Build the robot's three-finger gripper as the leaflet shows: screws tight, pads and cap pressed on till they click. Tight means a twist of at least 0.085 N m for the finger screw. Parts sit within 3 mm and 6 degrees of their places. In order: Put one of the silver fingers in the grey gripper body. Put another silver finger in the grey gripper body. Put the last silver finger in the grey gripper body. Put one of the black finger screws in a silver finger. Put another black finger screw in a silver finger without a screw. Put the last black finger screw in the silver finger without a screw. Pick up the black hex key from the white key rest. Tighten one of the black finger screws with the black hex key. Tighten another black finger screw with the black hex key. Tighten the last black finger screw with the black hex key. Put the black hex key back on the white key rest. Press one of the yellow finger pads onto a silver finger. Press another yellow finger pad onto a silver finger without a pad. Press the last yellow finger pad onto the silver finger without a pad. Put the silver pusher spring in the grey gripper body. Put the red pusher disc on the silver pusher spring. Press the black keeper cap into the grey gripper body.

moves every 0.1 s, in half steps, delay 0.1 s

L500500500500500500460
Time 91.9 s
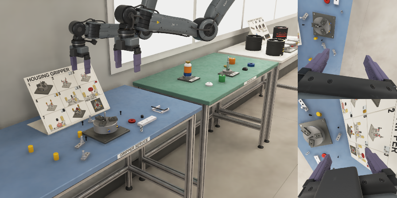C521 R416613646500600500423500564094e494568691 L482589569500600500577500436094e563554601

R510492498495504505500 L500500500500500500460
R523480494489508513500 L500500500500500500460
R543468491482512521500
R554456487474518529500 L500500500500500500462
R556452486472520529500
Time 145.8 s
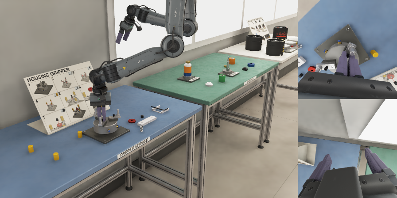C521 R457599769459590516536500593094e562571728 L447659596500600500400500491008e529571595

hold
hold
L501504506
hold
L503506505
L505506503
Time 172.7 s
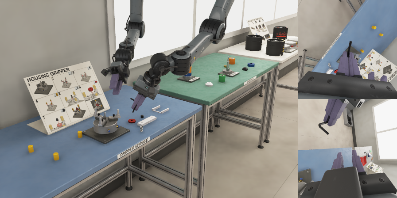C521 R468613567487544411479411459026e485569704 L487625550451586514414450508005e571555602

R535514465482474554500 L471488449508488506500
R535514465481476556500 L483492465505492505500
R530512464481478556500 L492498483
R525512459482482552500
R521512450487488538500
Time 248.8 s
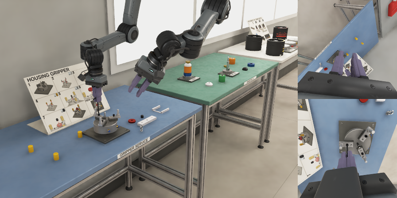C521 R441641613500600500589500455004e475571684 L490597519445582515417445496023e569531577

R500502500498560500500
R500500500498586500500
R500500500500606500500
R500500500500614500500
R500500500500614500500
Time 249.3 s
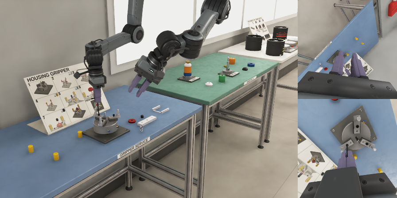C521 R441642613500600500545500411004e482572685 L490597519445582515417445496023e569531577

R500500500500614500500
R500500500500614500500
R500500502500614500500
R500500500500614498500
R500500500500614498500
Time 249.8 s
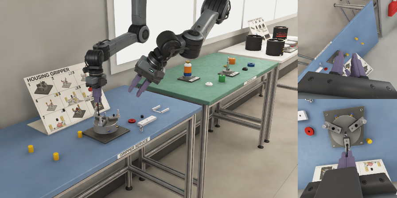C521 R441642613499600500442500419004e489572687 L490597519445582515417445496023e569531577

R502500500500614500500
R502500500500614500500
R502500500500614500500
R502500500500614500500
R500500500498612500500
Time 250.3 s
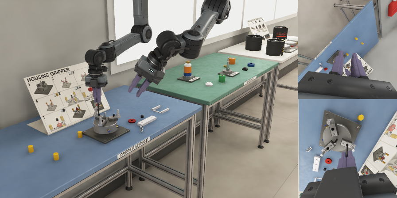C521 R441642613500600501403500526004e493572685 L490597519445582515417445496023e569531577

R500500500498612500500
R500500498500614500500e507500471
R500500498500614500500
R500502498500614500500
R500502500500614500500
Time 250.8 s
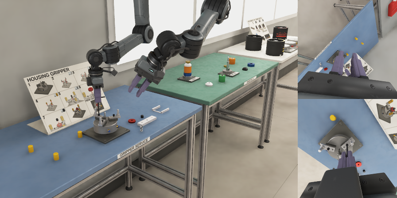C521 R441642613500600500468500595004e495572680 L490597519445582515417445496023e569531577

R500502500500614500500
R500502500500612500500
R500502500500612500500
R500502500500614500500e512494464
R500502500500614500500e505498486
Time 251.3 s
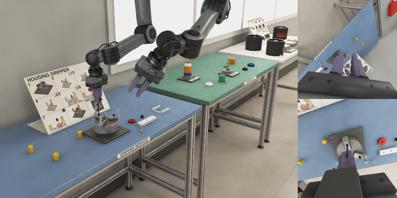C521 R441642613500600500577500564004e499570667 L490597519445582515417445496023e569531577

R500502500500614500500e503498495
R500502500500608500500e500500502
R500502500500582500500e498500500
R500502500500554500500e500500500
R500502500500542500500
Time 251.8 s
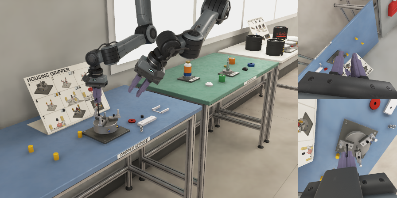C521 R441642613500600499598500482004e500570666 L490597519445582515417445496023e569531577

R500502500500540500500e500500498
R502502500500538500500
R500500502500538500500e500500500
R502500500502540500500e493500506
R500500500500536498500e492502508
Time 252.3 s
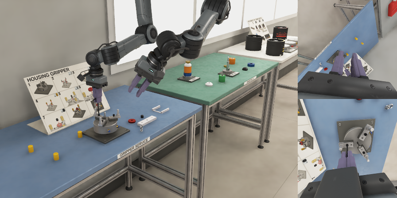C521 R441642613499600500582501442004e500570665 L490597519445582515417445496023e569532577

R500502500500522498500
hold
hold
hold
R500502500500520500500e501498496
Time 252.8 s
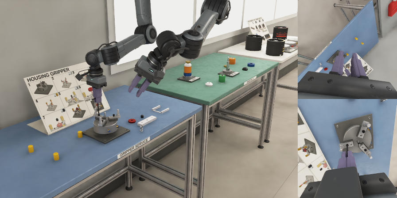C521 R441642613500600500573500432004e499570666 L490597519445582515417445496023e569532577

R500502500500536500500e501498496
R502502500500526500500
R502500500500510500500
hold
hold
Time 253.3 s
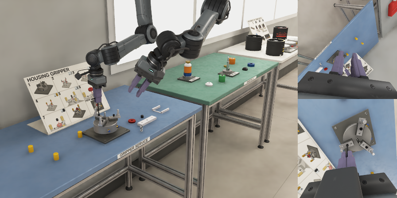C521 R441642613499600500561500421005e500570666 L490597519445582515417445496023e569532577

R500500498500488498500
R500500498500476498500
R500496500500482500500
R500488500
R500478500e468506530
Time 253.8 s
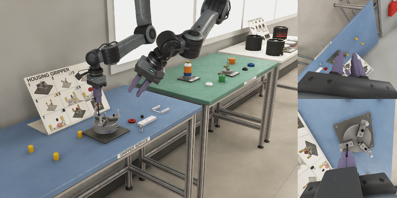C521 R441641613499600500569500428004e498571667 L490597519445582515417445496023e569531577

R498472500500492500500e455508544
R499482502502452500500e468504545
R502494500501408498500e489502540
R504498499500390500500
R506498501500388500500
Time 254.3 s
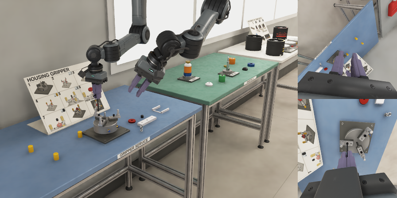C521 R441637613500600501594501467004e491572678 L490597519445582515417445496023e569531577

R508500500500388500500
R508500498500388500500
R508500498500388500500
R508500500500388500500
R510500500500388498500
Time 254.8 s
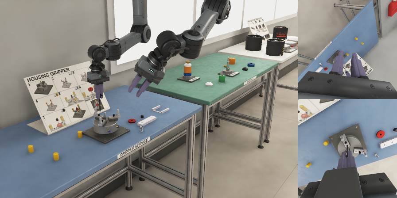C521 R443637613498600501573501568004e492572685 L490597519445582515417445496023e569531577

R514500499500390498500
R514500497500390500500
R514500497500388500500
R514500499500388500500
R516500498500388500500
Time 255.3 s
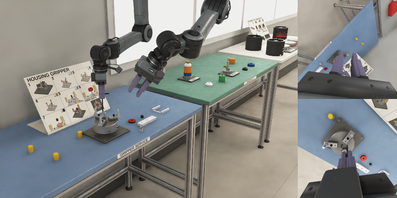C521 R447637612499600500475500597004e494572689 L490597519445582515417445496023e569531577

R516500498500388500500
R514500497500388500500
R516500496500388500500
R516500496500388500500
R514500497500388500500
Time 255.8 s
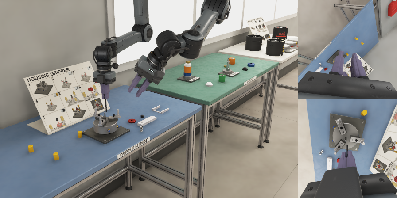C521 R451637612499600498403499524004e494572690 L490597519445582515417445496023e569531577

R516500496500390500500
R516500496500390502500
R514500499500388502500
R512500499500388500500
R514500497500388500500
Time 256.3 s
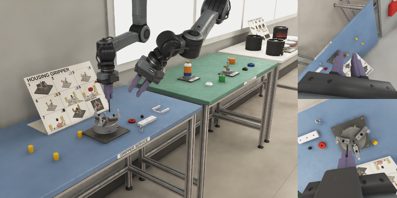C521 R455637611500600498433498426004e491572688 L490597519445582515417445496023e569531577

R514500497500388500500
R512500497502390500500e491502482
R510500498500390500500e506500492
R512500499500388500500e508502500
R506500501500388502500e502502501
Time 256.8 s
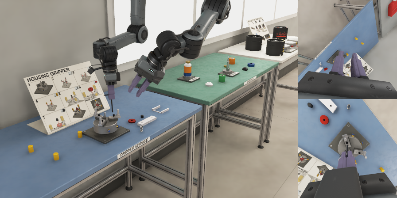C521 R458637610501600498523498403004e488572684 L490597519445582515417445496023e569531577

R506500499499388502500e502502501
R504500499498388500500e500500502
R502500501500394500500e500500502
R500500500500434502500
R500500500
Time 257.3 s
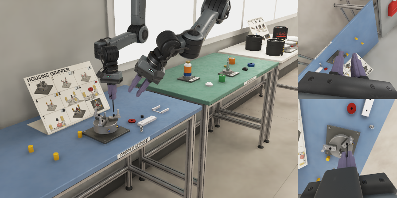C521 R460637610501600499597499477004e488572684 L490597519445582515417445496023e569531577

R500500500500496500500
hold
hold
R500506500
R500512500
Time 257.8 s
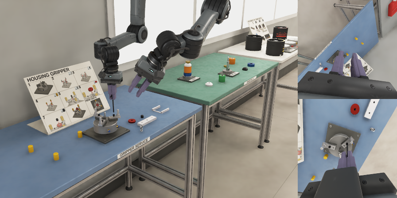C521 R460637610501600499598499482004e487572685 L490597519445582515417445496023e569531577

R500514500
R500510500
R500508502
R500508502
R500506500
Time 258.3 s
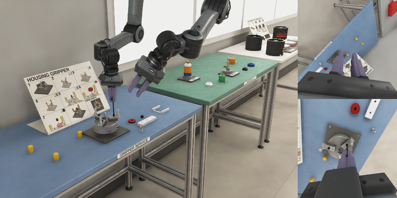C521 R460640610501600499598499482004e483571687 L490597519445582515417445496023e569531577

hold
hold
R500500500
R500500500500504498500
R500500500500530500500
R502502500500560500500
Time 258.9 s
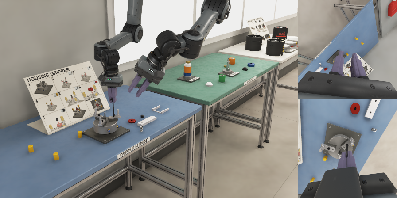C521 R460641610501600499598499481004e482571687 L490597519445582515417445496023e569531577

R502502500500586500500
R500500500500602500500
R500500500500608500500
R500502500500610500500
R500502500500612500500
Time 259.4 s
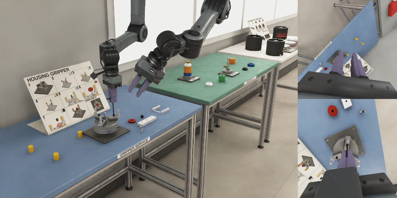C521 R460641610500600499553499415004e488571691 L490597519445582515417445496023e569531577

R500502500500612498500
R500500500500610498500
R502500500500610500500
R502502500500610500500
R500502500500610498500
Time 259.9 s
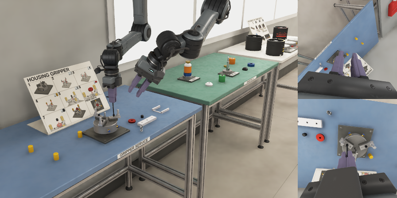C521 R459641610499600500461499408004e493571693 L490597519445582515417445496023e569531577

R500502500500610498500
R502502500500610500500
R502502500500610500500
R500502500500610500500
R500502500498610500500
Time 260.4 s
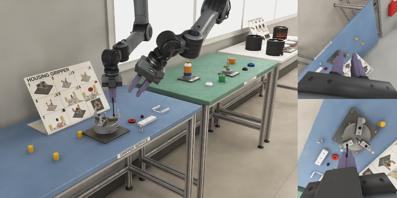C521 R460641610499600501400499500004e495571692 L490597519445582515417445496023e569531577

R500502500498610500500e513504476
R500502500500610500500
R501502498500608500500
R500502500500608500500
R500502500500610500500
